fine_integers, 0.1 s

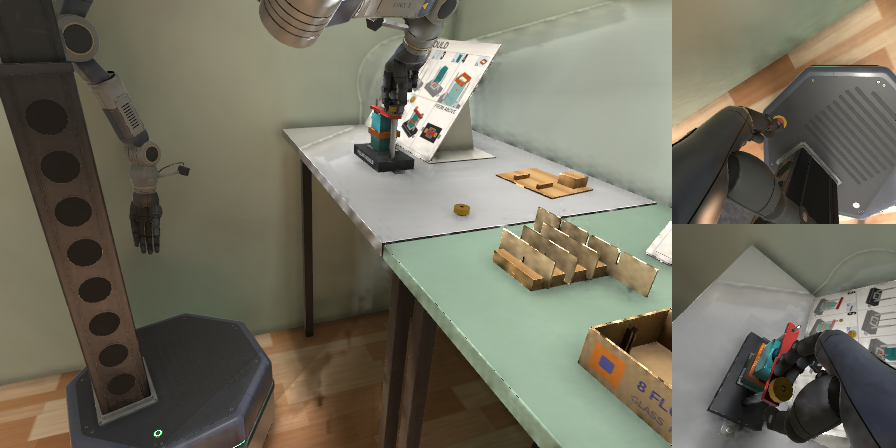R 523 -233 940, 0 -1 -100, 33 95 -1, 35, tips 15 22 124, 24 72 125, 6 72 125, -10 40 66, -21 40 59. L 42 153 564, -16 -71 -69, 2 -70 72, 96, tips 15 12 123, 21 -106 124, 4 -106 125, -13 -107 122, -28 -104 102. Base. Camera -106 -953 1109, 50 75 -43, 84 -55 1
52266,-23337,94015,5192,30956,-209,3475,1549,2196,12413,2418,7188,12545,615,7155,12497,-969,3995,6597,-2139,3954,5930,4239,15251,56404,23352,-561,-1948,9600,1503,1200,12308,2110,-10567,12423,401,-10621,12529,-1256,-10691,12154,-2816,-10437,10222,0,0,0

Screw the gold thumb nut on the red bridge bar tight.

52410,-23141,94236,-2002,31317,-49,3470,1553,2254,12415,2417,7194,12543,621,7072,12492,-973,3991,6611,-2118,3952,5903,4226,15290,56395,23349,-562,-1948,9600,1501,1198,12309,2112,-10566,12424,401,-10619,12530,-1257,-10690,12154,-2817,-10436,10223,3,-22,1
